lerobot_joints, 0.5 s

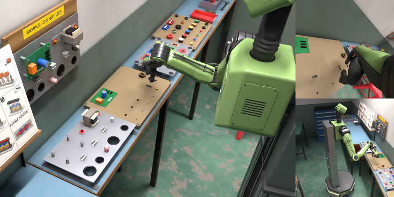R joints 3 36 121 -109 61, 415 -394 83, -8 -6 -99, 49 -87 2, 13, tips 17 27 107, 18 66 108, 7 44 74, -10 40 66. Torso joints 721. Base. Camera 209 871 1011, 12 -76 -63, -97 -22 8
{"j1.pos": 2.6, "j2.pos": 35.8, "j3.pos": 120.8, "j4.pos": -109.5, "j5.pos": 61.4, "grip.pos": 13, "thumb_x.pos": 17.1, "thumb_y.pos": 27.1, "thumb_z.pos": 106.5, "index_x.pos": 17.7, "index_y.pos": 66.3, "index_z.pos": 107.8, "middle_x.pos": 6.6, "middle_y.pos": 43.8, "middle_z.pos": 73.7, "ring_x.pos": -9.7, "ring_y.pos": 40.1, "ring_z.pos": 65.5, "t1.pos": 721.1, "forward.pos": 0.0, "left.pos": 0.0, "turn_left.pos": 0.0}

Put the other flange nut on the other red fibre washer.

{"j1.pos": -3.0, "j2.pos": 37.8, "j3.pos": 112.9, "j4.pos": -107.9, "j5.pos": 75.4, "grip.pos": 13, "thumb_x.pos": 17.0, "thumb_y.pos": 27.1, "thumb_z.pos": 106.5, "index_x.pos": 17.7, "index_y.pos": 66.9, "index_z.pos": 107.9, "middle_x.pos": 6.6, "middle_y.pos": 43.9, "middle_z.pos": 73.8, "ring_x.pos": -9.7, "ring_y.pos": 40.4, "ring_z.pos": 65.0, "t1.pos": 721.2, "forward.pos": 0.0, "left.pos": 0.0, "turn_left.pos": 0.0}
